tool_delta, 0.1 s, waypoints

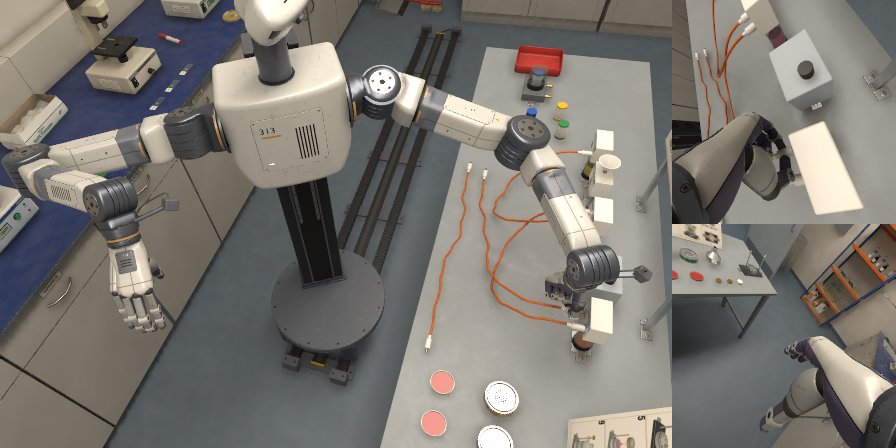R -438 812 474, 0 100 0, 20 0 -98, 96, tips 15 -12 123, 21 106 124, 4 106 125, -13 107 122, -28 104 102. L 426 1034 511, -5 91 -41, -11 -41 -90, 1, tips 18 -35 106, 18 -57 107, 7 -45 63, -10 -43 56, -22 -42 51. Base. Camera 1928, -8 78 61, 100 10 0

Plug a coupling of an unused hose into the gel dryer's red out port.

R501500500 L511502501499499501499t501486492i503513492m500500500r500500500l500500500 B500500500
